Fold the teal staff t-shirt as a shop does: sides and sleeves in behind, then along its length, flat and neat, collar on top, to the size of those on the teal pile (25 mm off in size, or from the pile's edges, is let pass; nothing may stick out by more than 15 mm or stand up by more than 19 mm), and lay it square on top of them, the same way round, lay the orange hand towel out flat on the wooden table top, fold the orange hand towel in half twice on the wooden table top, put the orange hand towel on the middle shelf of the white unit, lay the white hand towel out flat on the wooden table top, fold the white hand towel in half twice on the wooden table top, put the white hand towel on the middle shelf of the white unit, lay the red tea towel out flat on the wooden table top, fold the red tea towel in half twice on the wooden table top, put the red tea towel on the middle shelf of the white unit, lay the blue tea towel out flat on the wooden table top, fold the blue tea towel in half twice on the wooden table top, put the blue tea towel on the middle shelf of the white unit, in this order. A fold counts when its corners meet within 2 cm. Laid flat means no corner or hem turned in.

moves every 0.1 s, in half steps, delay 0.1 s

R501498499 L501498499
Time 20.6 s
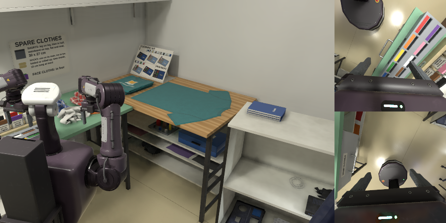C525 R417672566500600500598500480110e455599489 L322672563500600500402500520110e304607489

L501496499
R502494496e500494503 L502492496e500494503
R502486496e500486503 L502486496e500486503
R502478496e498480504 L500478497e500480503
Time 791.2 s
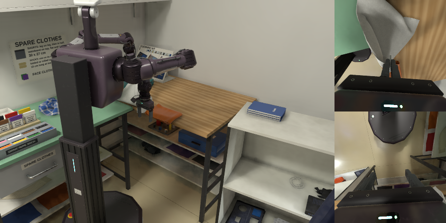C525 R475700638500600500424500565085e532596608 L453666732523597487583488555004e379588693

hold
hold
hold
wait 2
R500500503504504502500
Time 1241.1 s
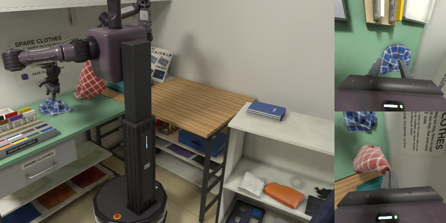C525 R376613735447571546446430546003e469541745 L321677663464588531433453557050e327591572

R501442499509500510500e520470477
R501470499
R501490499
R503498500
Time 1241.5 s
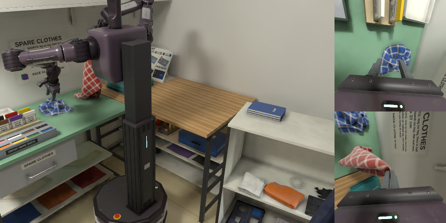C525 R376605735444567549449426544003e472537742 L321677663464588531433453557050e327591572

hold
hold
hold
hold
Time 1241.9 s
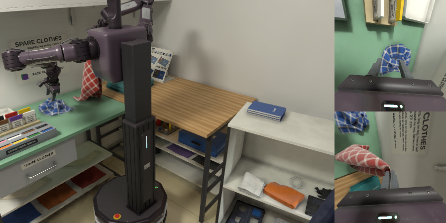C525 R376605735444567549449426544003e472537742 L321677663464588531433453557050e327591572

hold
hold
hold
hold
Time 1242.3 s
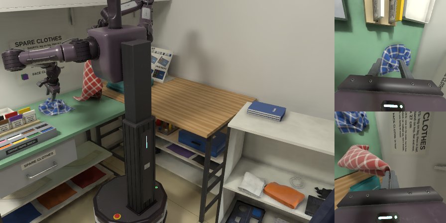C525 R376605735444567549449426544003e472537742 L321677663464588531433453557050e327591572

B499500499
B497502492
B493505481
B488509468
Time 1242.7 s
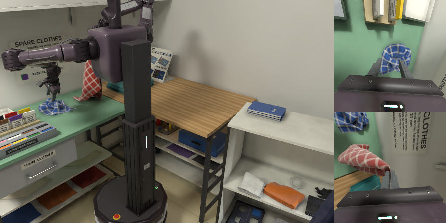C525 R379605736445567550450426545003e476537739 L322677665465588532435453559050e326591573

R506496495 B483512457
B479514447
B476516439
B474518433
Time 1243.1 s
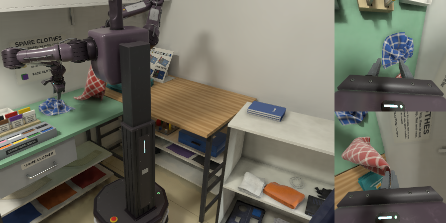C525 R400605734454567558458426552003e495537723 L332677673471588537445453569050e321591582

B473520428
B472521425
B471521424
B472520426
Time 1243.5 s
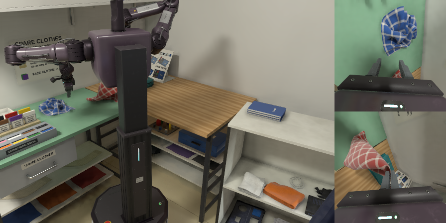C525 R427605727468567567471426560003e518537695 L347677683480588542462453580050e317591597

B473520429
B475518434
B477516441
B481513450
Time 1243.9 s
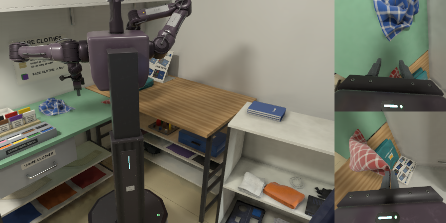C525 R450605715482567572484426565003e532537666 L363677689489588546479453586050e316591611

B485511459
B489508471
B493504483
B497501493
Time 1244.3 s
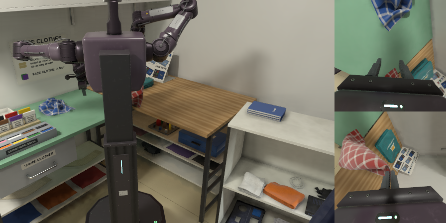C525 R460605709490567574490426566003e537537651 L371677691493588547487453587050e316591618

B498501492
B495503484
B492505472
B489506462
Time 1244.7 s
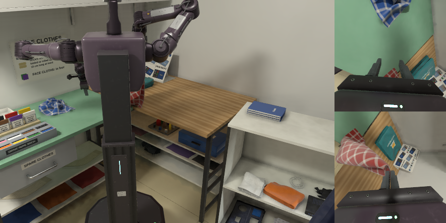C525 R467605705494567574494426567003e539537644 L377677693496588547493453588050e317591622

B487508452
B484509444
B482511437
B481512431
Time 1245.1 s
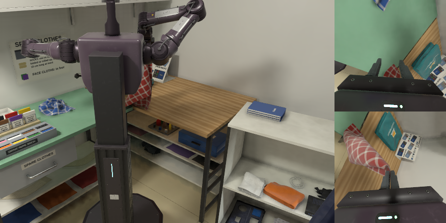C525 R485605691507567574506426567003e545537621 L394677695505588547508453588050e322591635

B480513427
B479513424
B479513422
B479514422
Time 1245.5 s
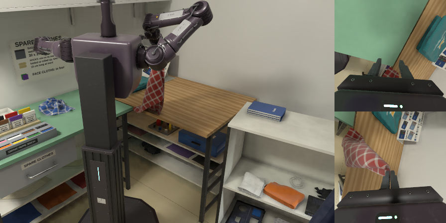C525 R502605672522567571520426564003e546537587 L413677695514588545526453584050e333591653

B479514424
B480513428
B482511432
B483510438
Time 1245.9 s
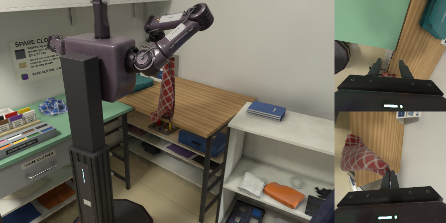C525 R516605645539567563535426557003e540537555 L437677689525588540546453575050e346591667

B485509445
B487508453
B490506463
B492504473
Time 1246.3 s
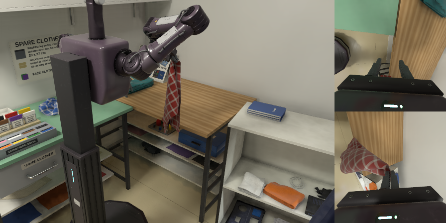C525 R522605629547567557542426552003e532537535 L448677683530588536556453568050e357591674

B495503484
hold
hold
hold
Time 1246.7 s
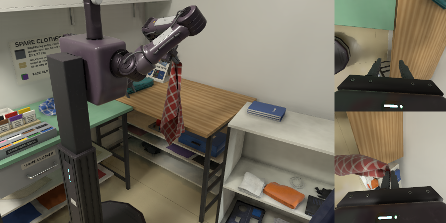C525 R522605627548567556543426551003e530537531 L450677682531588536557453567050e359591675

hold
hold
hold
hold
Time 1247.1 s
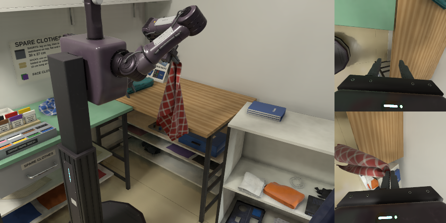C525 R522605627548567556543426551003e530537531 L450677682531588536557453567050e359591675

hold
hold
hold
hold
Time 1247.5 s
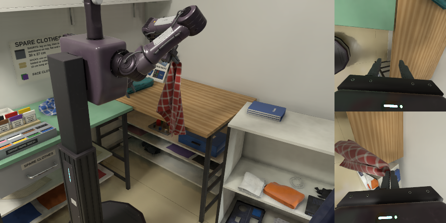C525 R522605627548567556543426551003e530537531 L450677682531588536557453567050e359591675

hold
hold
hold
hold
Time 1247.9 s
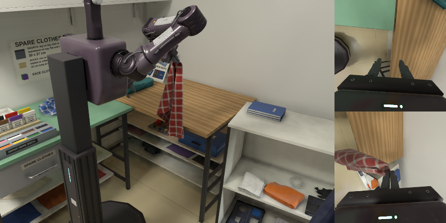C525 R522605627548567556543426551003e530537531 L450677682531588536557453567050e359591675

hold
hold
hold
hold
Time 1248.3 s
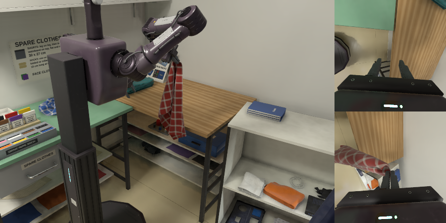C525 R522605627548567556543426551003e530537531 L450677682531588536557453567050e359591675

hold
hold
hold
hold
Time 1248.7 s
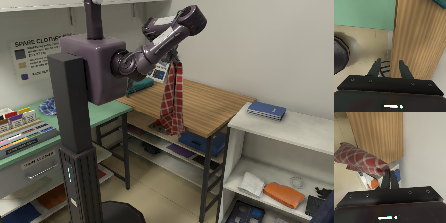C525 R522605627548567556543426551003e530537531 L450677682531588536557453567050e359591675

hold
hold
hold
hold
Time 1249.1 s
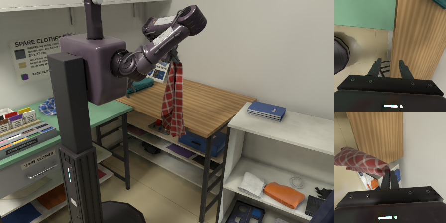C525 R522605627548567556543426551003e530537531 L450677682531588536557453567050e359591675

hold
hold
hold
hold
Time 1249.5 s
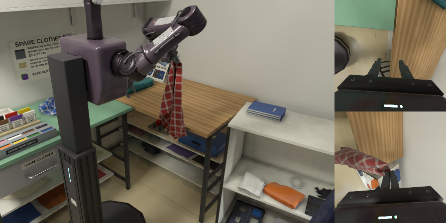C525 R522605627548567556543426551003e530537531 L450677682531588536557453567050e359591675

hold
hold
hold
hold
